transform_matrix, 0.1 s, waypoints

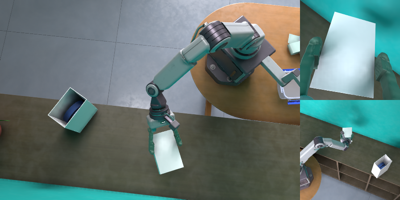R 505 111 247, 37 73 -58, 92 -37 12, 86. Camera 570 107 1200, -13 -16 -98, -78 63 0
matrix: 0.126 0.919 0.373 0.505 0.577 -0.374 0.726 0.111 0.807 0.124 -0.578 0.247; gripper: 0.086

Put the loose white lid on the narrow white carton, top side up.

matrix: 0.185 0.868 0.460 0.544 0.581 -0.474 0.662 0.068 0.793 0.145 -0.592 0.271; gripper: 0.084
